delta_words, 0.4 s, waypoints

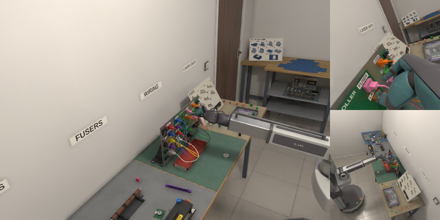R 146 847 1519, -76 42 50, 55 0 84, 11, tips 15 26 122, 15 68 123, 6 36 86, -9 32 78, -18 32 70. Base. Camera 1964, -3 47 88, 100 6 0

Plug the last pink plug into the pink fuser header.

R left 1 down 1 near 1 cw 1 close 8t500505500i501494499m500500499r500500500l500500501
